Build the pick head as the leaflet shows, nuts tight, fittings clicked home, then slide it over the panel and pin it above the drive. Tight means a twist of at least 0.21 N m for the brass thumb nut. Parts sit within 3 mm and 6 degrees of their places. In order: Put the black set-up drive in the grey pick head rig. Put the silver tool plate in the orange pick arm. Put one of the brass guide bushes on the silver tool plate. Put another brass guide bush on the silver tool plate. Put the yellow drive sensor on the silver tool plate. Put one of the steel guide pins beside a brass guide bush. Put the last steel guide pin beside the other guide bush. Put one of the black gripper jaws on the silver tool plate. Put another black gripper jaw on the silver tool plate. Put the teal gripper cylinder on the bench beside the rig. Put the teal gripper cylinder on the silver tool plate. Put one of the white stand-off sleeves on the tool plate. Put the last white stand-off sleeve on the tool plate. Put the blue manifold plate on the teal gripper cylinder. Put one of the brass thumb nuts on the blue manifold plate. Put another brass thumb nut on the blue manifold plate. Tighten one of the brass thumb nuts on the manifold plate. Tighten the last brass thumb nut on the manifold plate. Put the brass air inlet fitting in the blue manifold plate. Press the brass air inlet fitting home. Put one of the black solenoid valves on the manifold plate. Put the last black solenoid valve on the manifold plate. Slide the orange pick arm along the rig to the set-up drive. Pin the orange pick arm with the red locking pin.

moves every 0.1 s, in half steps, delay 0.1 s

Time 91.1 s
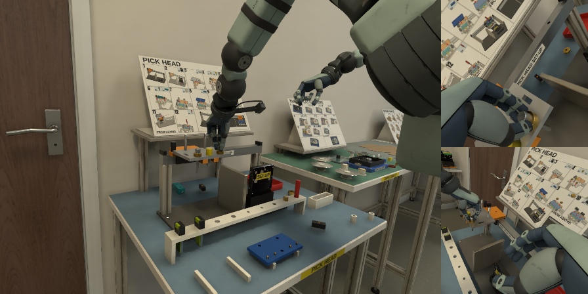C512 R571504459477582448409500541029t512518605i520560605m505561605r492534555e659437435 L503540430503600508535506406006t513472604i520451606m506454605r491464547e534437370

hold
Lt501494499i499506498
Lt500501500i499500500
Li500499500m500499500
hold
Lt500501500i500499500m500498500
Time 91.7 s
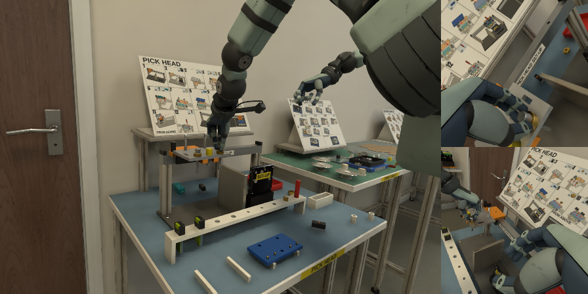C512 R571504459477582448409500541029t512518605i520560605m505561605r492534555e659437435 L503540430503600507535506406009t513473604i520450606m506454604r491464547e534437370

Li499499500m500498500
Lt500505499i499495499m500494500
Lt500509500i499490499m500489501r500501504
Lt500507500i500492499
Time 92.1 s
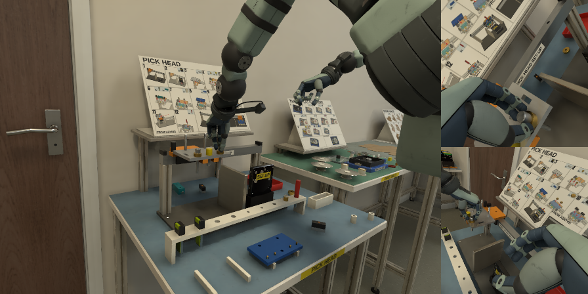C512 R571504459477582448409500541029t512518605i520560605m505561605r492534555e659437435 L503541430503600507535506406018t513478604i520445606m506447605r491464547e534437370

Lr500501504
Lt500500501r500501504
Lt500499500r500501504
L499488498t500499500i500501500r500501504
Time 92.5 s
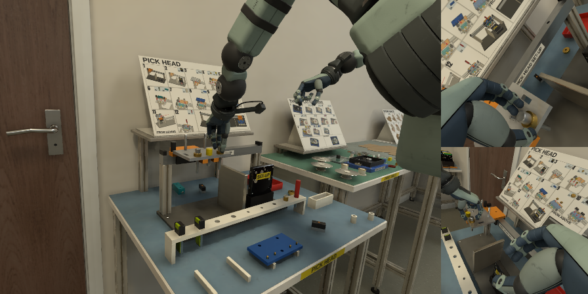C512 R571504459477582448409500541029t512518605i520560605m505561605r492534555e659437435 L503541430503600507535506406028t513481605i520440605m506441605r491465552e534437370

L499472498
L500464488500508500500
L499470470498522501500
L495486447498536501500
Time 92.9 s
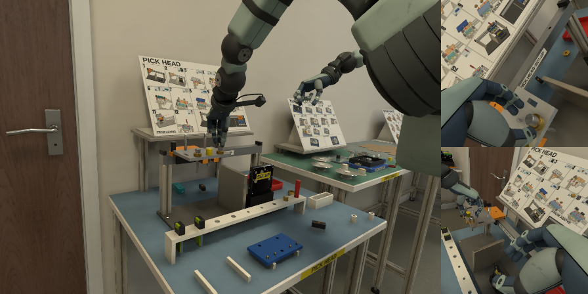C512 R571504459477582448409500541029t512518605i520560605m505561605r492534555e659437435 L503535429503600507531506405026t513481604i520441605m506441606r491466555e535435367

L493504428498548501500
L489524418497554502500
L487540422497558502500
L488554435497558502500
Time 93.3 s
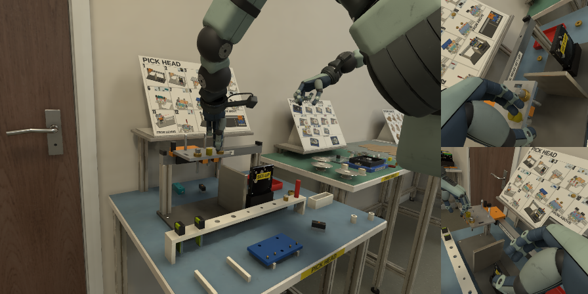C512 R571504458477582448409500541029t512518605i520560605m505561605r492534555e659437435 L501539412504600504492504400026t513480604i520441605m506441606r491466555e521436358

L488564447497556502500
L486572457497556502500
L483578466499556503500
L479584473500556504500
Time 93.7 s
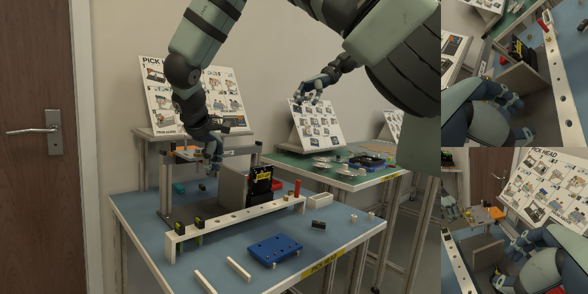C512 R571504459477582448409500541029t512518605i520560605m505561605r492534555e659437435 L498553404503600501453502412026t513480604i520441605m506441606r491466555e508449360

L477586476500554504500
L479580480499550503500
L484568484499542503500
L488552488499532503500
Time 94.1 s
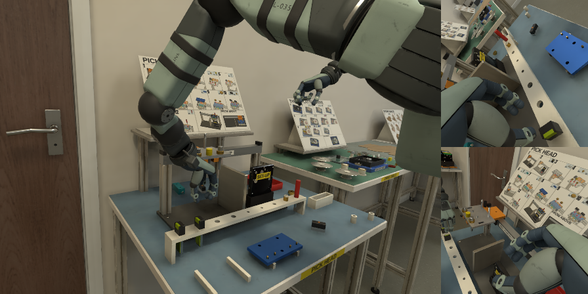C512 R571504459477582448409500541029t512518605i520560605m505561605r492534555e659437435 L493570399501600500425501434026t513480604i520441605m506441606r491466555e500467364

L496536493499522503500
L500520496501512502500
hold
hold
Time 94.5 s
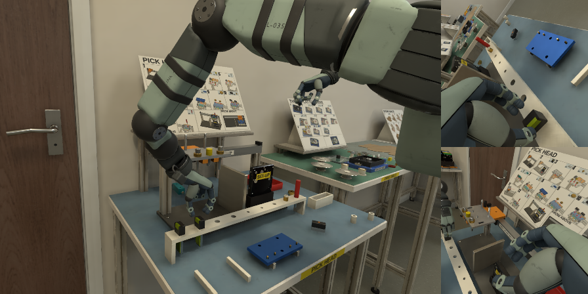C512 R571504459477582448409500541029t512518605i520560605m505561605r492534555e659437435 L492576399500600500418500443026t513480604i520441605m506441606r491466555e499473365

hold
hold
hold
L503498501
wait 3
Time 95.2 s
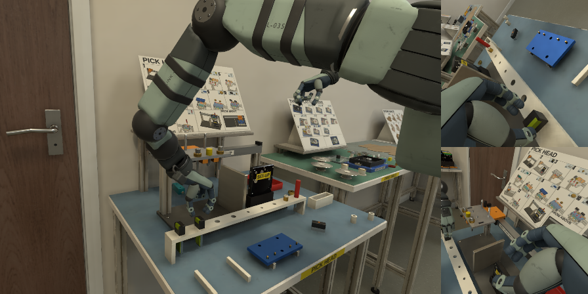C512 R571504459477582448409500541029t512518605i520560605m505561605r492534555e659437435 L492575399500600500418500442026t513480604i520441605m506441606r491466555e499473365

L502516499500498500500
L502532499500496500500
L502536499
L502526499500498500500
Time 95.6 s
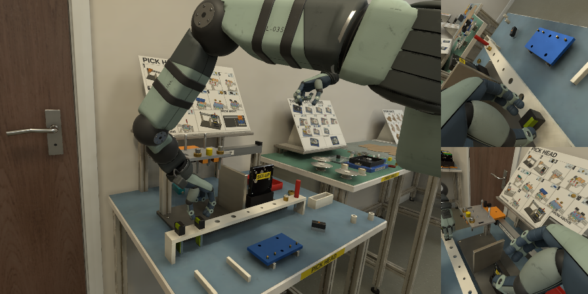C512 R571504459477582448409500541029t512518605i520560605m505561605r492534555e659437435 L493580399500600500419500441026t513480604i520441605m506441606r491466555e498477365

L501514497500498500500
hold
hold
hold
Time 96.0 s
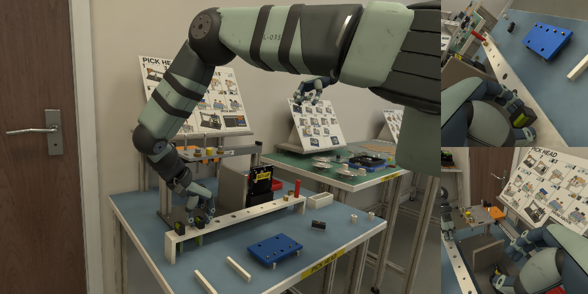C512 R571504459477582448409500541029t512518605i520560605m505561605r492534555e659437435 L493582399501600500420500440026t513480604i520441605m506441606r491466555e498479365

Lt500499500i500501500m500502500
Lt500496500i500504500m500506500
Li500504500
Lt500496500i500505500m500506500
Lt500496500i500505500m500505500
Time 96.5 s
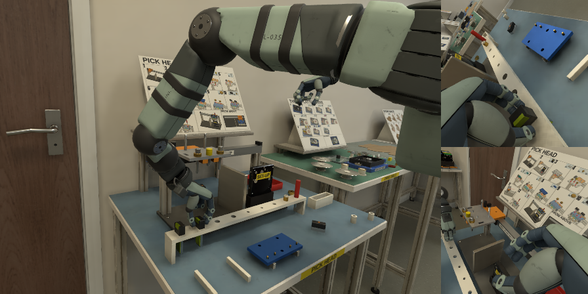C512 R571504459477582448409500541029t512518605i520560605m505561605r492534555e659437435 L493582399501600500420500440019t513477604i520445605m506446606r491466555e498479365

Lt500496500i500505500
Lt500496500m500501499
Lt500499500i500501500m500502499
Lt500494498i500503499m499505498r500500499
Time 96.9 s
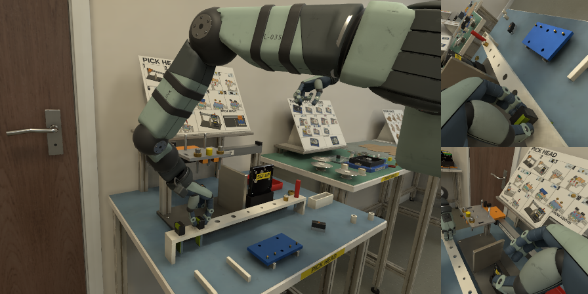C512 R571504459477582448409500541029t512518605i520560605m505561605r492534555e659437435 L493582399501600500420500440013t513475605i520448606m506448606r491466555e498479365

Lt501489496i499505498m499508497r500500497
L501496497t501487495i499507497m499509496
L501478497t501487496m500508497
L502456499m500508497r500500498
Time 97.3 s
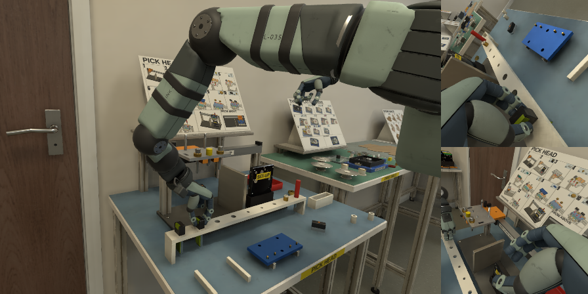C512 R571504459477582448409500541029t512518605i520560605m505561605r492534555e659437435 L493582399501600500420500440011t513473604i520449605m505449605r491466553e498479365

L502428499r500500498
L503406498r500500498
L504392500r500500498
L507390505
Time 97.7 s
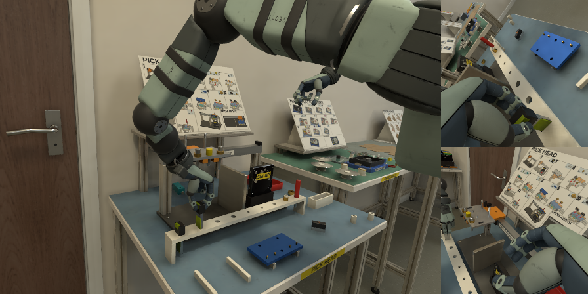C512 R571504459477582448409500541029t512518605i520560605m505561605r492534555e659437435 L492569399500600500420500440011t513474604i520450605m506450605r491466551e500467364

L514394520r500499498
L522400534
L531404542500502500500
L536406546r500499498
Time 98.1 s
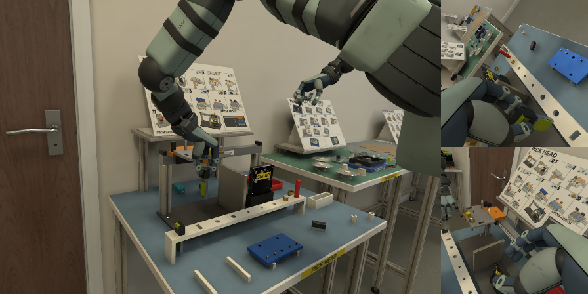C512 R571504458477582448409500541029t512518605i520560605m505561605r492534555e659437435 L495547403500600500420500440011t513474604i520450605m506450606r491465549e507451361

L536408551
L534412554500502500500
L528418564
L522430573
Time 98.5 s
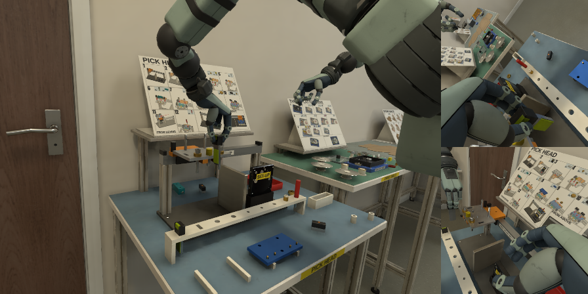C512 R571504459477582448409500541029t512518605i520560605m505561605r492534555e659437435 L502529414500600500419500441011t513474604i520450605m506450606r491464547e514442360

L509454583500500500500
L499482586
L494514573
L494534552
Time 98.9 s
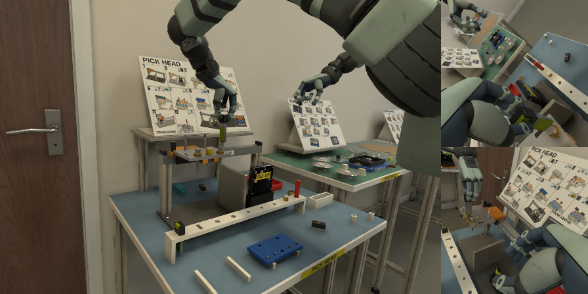C512 R571504459477582448409500541029t512518605i520560605m505561605r492534555e659437435 L504519433500600499418499442011t513474604i520450605m506450606r491464547e512450366

L495536526
L498526508
L502512499
hold
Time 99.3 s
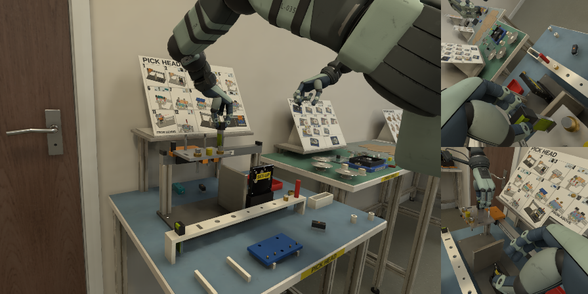C512 R571504459477582448409500541029t512518605i520560605m505561605r492534555e659437435 L503526439500600499419500442011t513474604i520450605m506450606r491464547e510456369

hold
L501500497500502500500
hold
L501498497
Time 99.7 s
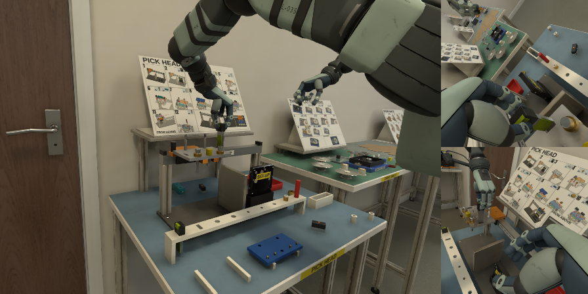C512 R571504459477582448409500541029t512518605i520560605m505561605r492534555e659437435 L503526439500600499418500442011t513474604i520450605m506450606r491464547e510457369

hold
L503498498501498502500
L502502499502496503500
L503504501503496505500
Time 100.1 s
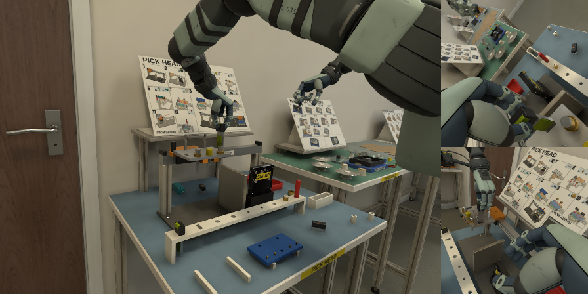C512 R571504459477582448409500541029t512518605i520560605m505561605r492534555e659437435 L503526439499600500419499442011t513474604i520450605m506450606r491464547e510457369

L502504499503496505500
L502502499
L502502496
L502504496t502486496i499506499r500499500
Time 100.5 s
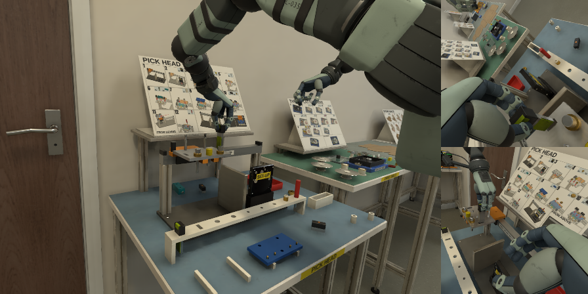C512 R571504459477582448409500541029t512518605i520560605m505561605r492534555e659437435 L504528440497600501420498440011t513474604i520450605m506450606r491464547e512454370

L501504497
hold
L501502497
L501504497
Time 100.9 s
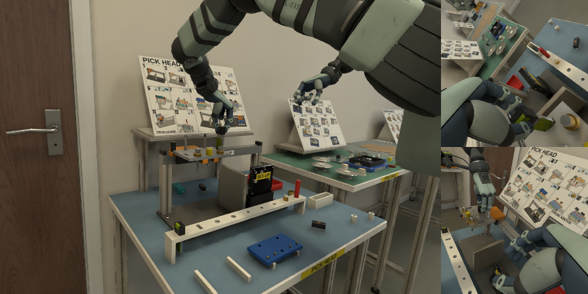C512 R571504459477582448409500541029t512518605i520560605m505561605r492534555e659437435 L503529440497600501420498440011t513473604i520449606m506450606r491463547e512455370

L502508496
L501510497
L501510497
L501510497
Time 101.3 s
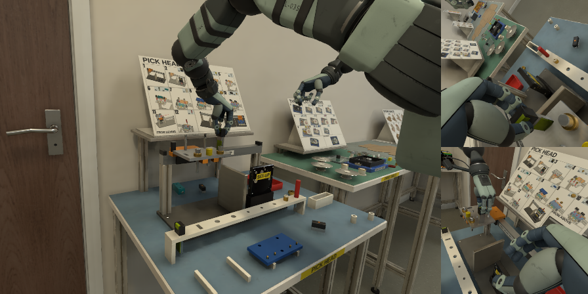C512 R571504459477582448409500541029t512518605i520560605m505561605r492534555e659437435 L503531440497600501420498440011t513473604i520449606m506450606r491463547e512456371

L502510496
L502510496
L501510497
L501510497
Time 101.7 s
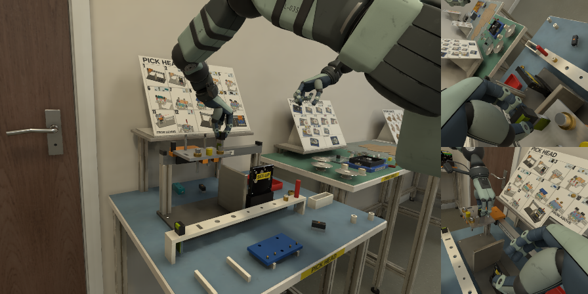C512 R571504459477582448409500541029t512518605i520560605m505561605r492534555e659437435 L504533440497600501420498440011t513473604i520449606m506450606r491463547e512457372

L501510497
L501510497
L500510496
L500510496
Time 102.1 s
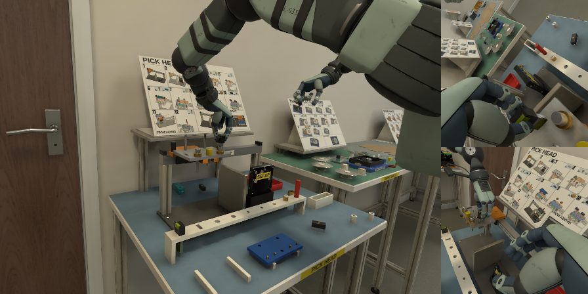C512 R571504459477582448409500541029t512518605i520560605m505561605r492534555e659437435 L504535440497600501420498440011t513473604i520449606m506450606r491463547e512458372

L501510497
L501510497
L501510497
L501510497t500487496
